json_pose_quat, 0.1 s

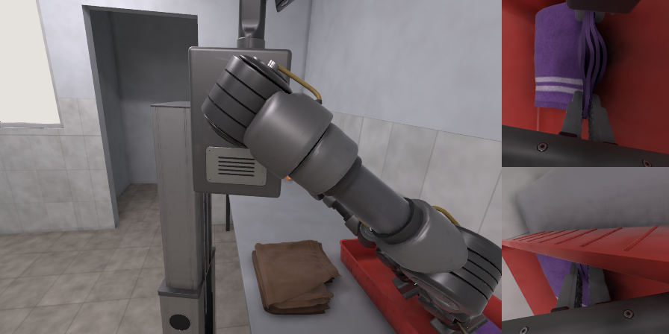R 668 -99 34, 66 15 -74, -72 -17 -67, 10. L 642 8 33, 67 -16 -72, -73 -1 -68, 9. Base. Camera 99 -607 638, -6 95 -30, 100 8 4
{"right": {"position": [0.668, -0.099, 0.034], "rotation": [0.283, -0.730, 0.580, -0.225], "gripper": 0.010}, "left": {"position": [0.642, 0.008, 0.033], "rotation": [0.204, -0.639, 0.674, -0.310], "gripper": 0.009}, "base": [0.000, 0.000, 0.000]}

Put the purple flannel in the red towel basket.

{"right": {"position": [0.668, -0.099, 0.030], "rotation": [0.280, -0.731, 0.580, -0.223], "gripper": 0.005}, "left": {"position": [0.643, 0.008, 0.030], "gripper": 0.005}}
